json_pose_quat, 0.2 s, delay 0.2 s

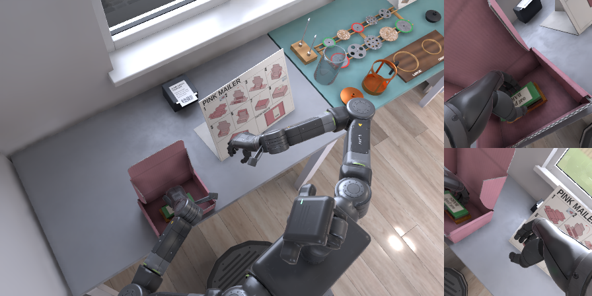R 404 -161 159, -2 14 -99, 99 16 0, 32, tips 15 24 125, 21 71 126, 4 70 125, -12 71 122, -27 73 109. L 436 90 56, -1 0 -100, -97 22 1, 39, tips 15 -19 124, 21 -73 125, 4 -73 125, -13 -72 121, -27 -68 110. Base. Camera 44 331 1428, 30 -33 -89, -68 -74 5
{"right": {"position": [0.404, -0.161, 0.159], "rotation": [0.053, -0.647, -0.759, -0.045], "gripper": 0.032, "thumb": [0.015, 0.024, 0.125], "index": [0.021, 0.071, 0.126], "middle": [0.004, 0.070, 0.125], "ring": [-0.012, 0.071, 0.122], "little": [-0.027, 0.073, 0.109]}, "left": {"position": [0.436, 0.090, 0.056], "rotation": [0.002, 0.624, -0.782, -0.004], "gripper": 0.039, "thumb": [0.015, -0.019, 0.124], "index": [0.021, -0.073, 0.125], "middle": [0.004, -0.073, 0.125], "ring": [-0.013, -0.072, 0.121], "little": [-0.027, -0.068, 0.110]}, "base": [0.000, 0.000, 0.000]}

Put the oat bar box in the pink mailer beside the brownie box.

{"right": {"thumb": [0.015, 0.023, 0.125]}, "left": {"position": [0.437, 0.091, 0.056], "rotation": [0.002, 0.624, -0.781, -0.004], "gripper": 0.043, "thumb": [0.015, -0.017, 0.124], "index": [0.021, -0.076, 0.125], "middle": [0.004, -0.075, 0.125], "ring": [-0.013, -0.074, 0.121], "little": [-0.027, -0.071, 0.110]}}
